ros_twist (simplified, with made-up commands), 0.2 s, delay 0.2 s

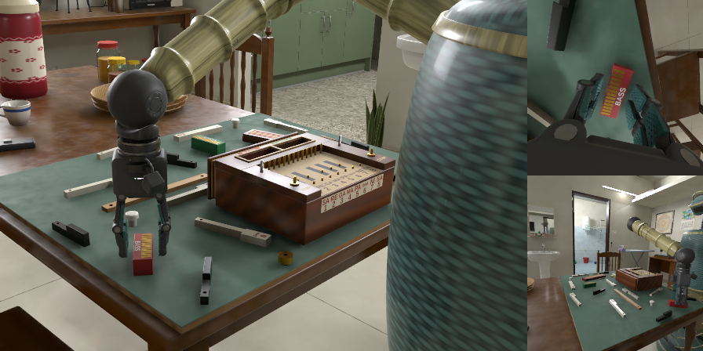R 564 185 52, 1 1 -100, 59 80 1, 48. Base. Camera -169 682 508, 64 -68 -36, -72 -70 3

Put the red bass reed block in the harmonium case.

twist: {linear: {x: 0.000, y: 0.000, z: 0.000}, angular: {x: 0.00, y: 0.00, z: 0.00}}
gripper: {position: 0.023}
cmd_vel: {linear: {x: 0.000, y: 0.000}, angular: {z: 0.00}}
